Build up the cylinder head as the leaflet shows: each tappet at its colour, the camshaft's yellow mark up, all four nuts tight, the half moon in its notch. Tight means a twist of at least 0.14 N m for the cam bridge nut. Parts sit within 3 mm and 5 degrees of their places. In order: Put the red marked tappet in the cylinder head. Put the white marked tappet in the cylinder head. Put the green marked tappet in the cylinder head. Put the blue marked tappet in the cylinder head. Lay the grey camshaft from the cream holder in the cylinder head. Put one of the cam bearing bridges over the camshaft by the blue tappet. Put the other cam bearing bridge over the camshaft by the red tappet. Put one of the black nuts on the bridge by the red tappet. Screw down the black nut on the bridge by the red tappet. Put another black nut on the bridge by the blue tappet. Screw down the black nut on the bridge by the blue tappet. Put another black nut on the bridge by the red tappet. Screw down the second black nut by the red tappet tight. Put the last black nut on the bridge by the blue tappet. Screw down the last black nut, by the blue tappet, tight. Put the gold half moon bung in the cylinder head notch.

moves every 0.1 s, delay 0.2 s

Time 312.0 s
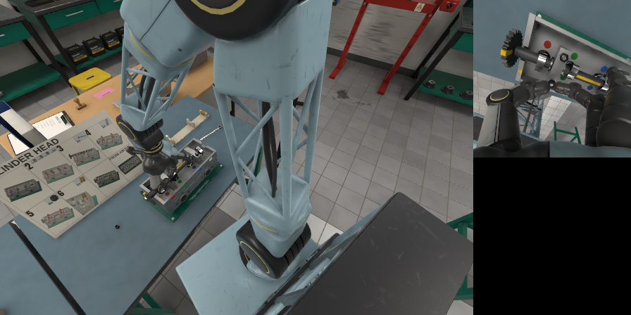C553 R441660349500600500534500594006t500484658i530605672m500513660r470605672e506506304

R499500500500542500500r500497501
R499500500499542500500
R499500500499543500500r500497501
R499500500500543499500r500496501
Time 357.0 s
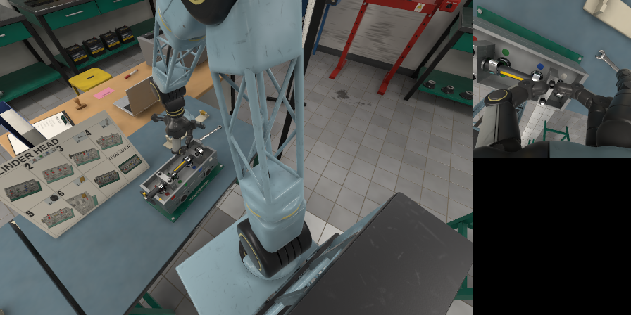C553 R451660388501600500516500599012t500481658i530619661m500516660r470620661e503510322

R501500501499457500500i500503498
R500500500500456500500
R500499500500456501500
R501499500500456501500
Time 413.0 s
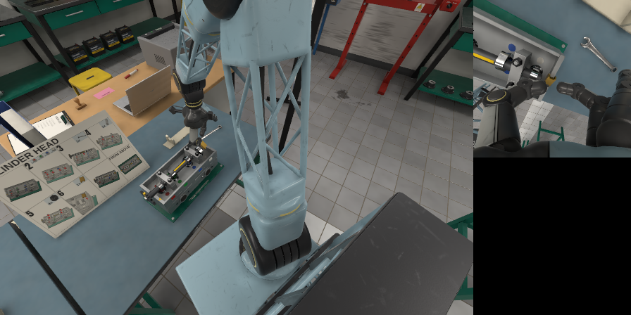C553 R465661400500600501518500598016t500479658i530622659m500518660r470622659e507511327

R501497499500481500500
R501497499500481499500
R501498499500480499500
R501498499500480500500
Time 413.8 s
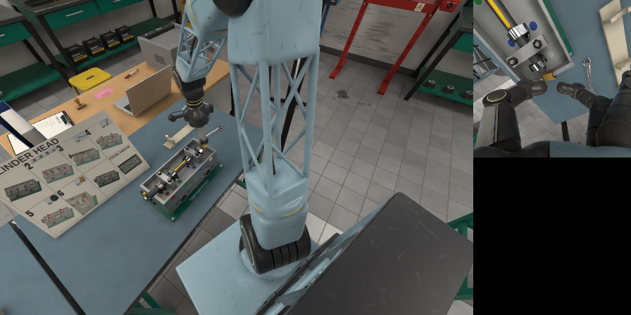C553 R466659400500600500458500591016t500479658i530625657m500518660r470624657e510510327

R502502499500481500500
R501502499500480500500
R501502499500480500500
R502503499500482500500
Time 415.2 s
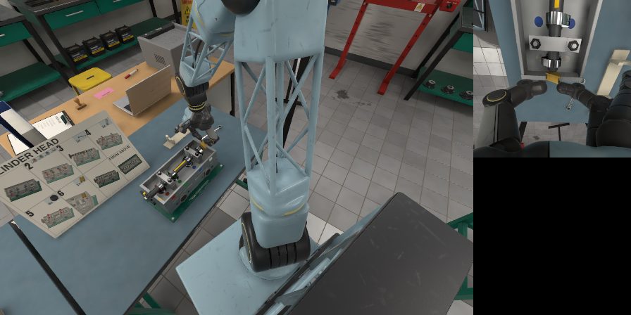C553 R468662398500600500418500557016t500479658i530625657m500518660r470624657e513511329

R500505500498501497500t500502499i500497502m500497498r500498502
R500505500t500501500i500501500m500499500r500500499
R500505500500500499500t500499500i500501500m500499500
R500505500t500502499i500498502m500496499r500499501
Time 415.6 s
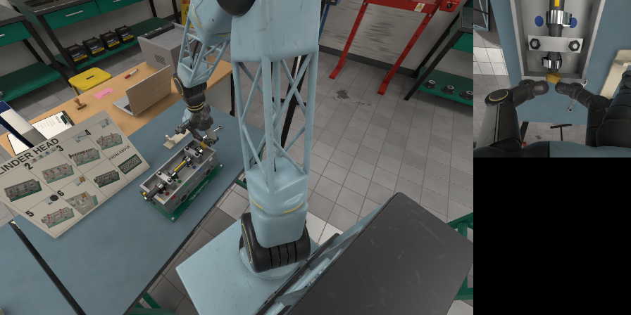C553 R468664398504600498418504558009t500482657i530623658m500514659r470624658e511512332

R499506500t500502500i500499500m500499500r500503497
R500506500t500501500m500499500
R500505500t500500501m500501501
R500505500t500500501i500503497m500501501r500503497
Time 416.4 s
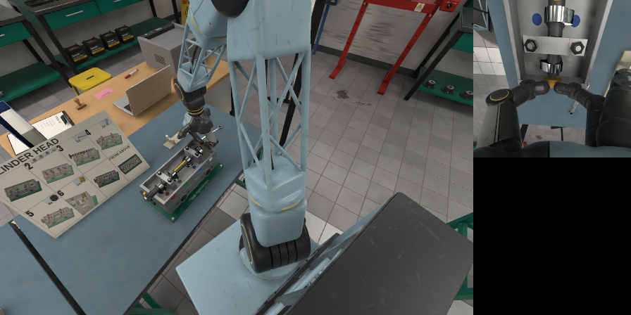C553 R468668398504600498418505558006t500484658i530618663m500512659r470619662e510513335

R500500500r500506494
Rm500502502r500507494
Ri500506495
Rm500503502r500505496
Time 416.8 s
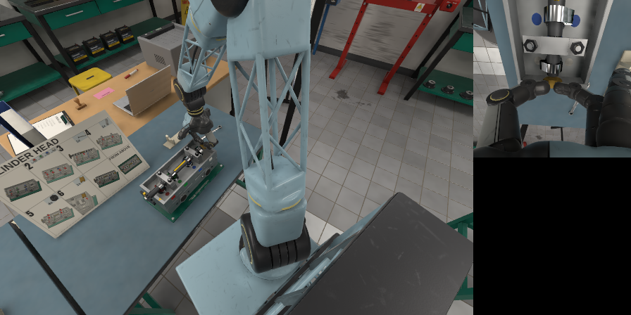C553 R468668398504600498418505558005t500484658i530615665m500512659r470618663e510513335

Rr500503497
Ri500505496
R501496500t500497500i500505496m500507502r500501499
R501488500t500493500i500505496m500511502
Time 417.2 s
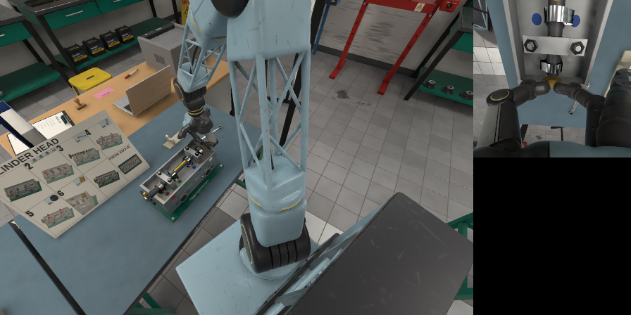C553 R468668398504600498418505558005t500484658i530618663m500512659r470624658e510513334

R500477500t500490500i500504496m500512501
R499466500t500488501m500509499
R499459500t500488500m500509499
R500457499m500506499
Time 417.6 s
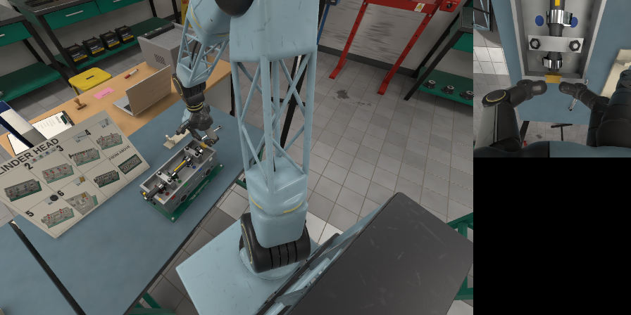C553 R468660398504600498418504558026t500476658i530623658m500525661r470625657e512511328

R500461499t500495500
R500469501m500501500
R500480501
R500491501
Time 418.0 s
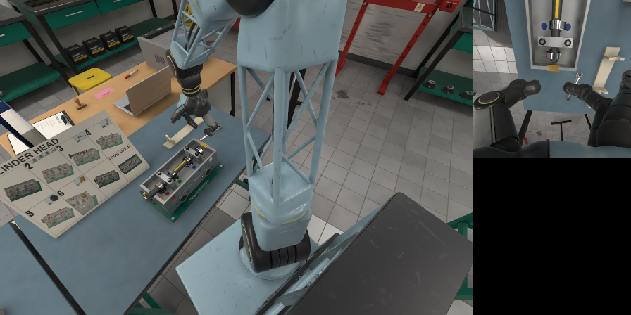C553 R468645398504600499418504558040t500468658i530624657m500531660r470625657e514508319

hold
hold
hold
hold
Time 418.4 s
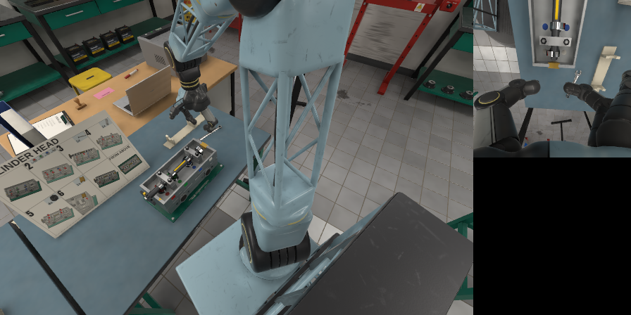C553 R468641398504600498419505558041t500467658i530624657m500531660r470625657e515507316

hold
hold
hold
hold
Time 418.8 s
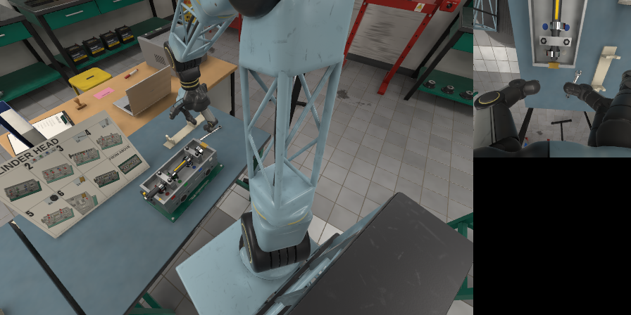C553 R468641398504600498419505558041t500467658i530624657m500531660r470625657e515507316

hold
hold
hold
hold
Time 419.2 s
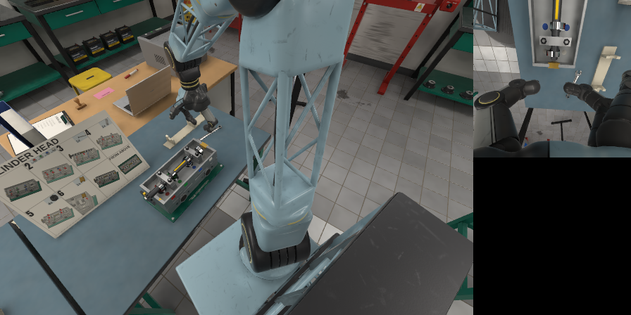C553 R468641398504600498419505558041t500467658i530624657m500531660r470625657e515507316

done
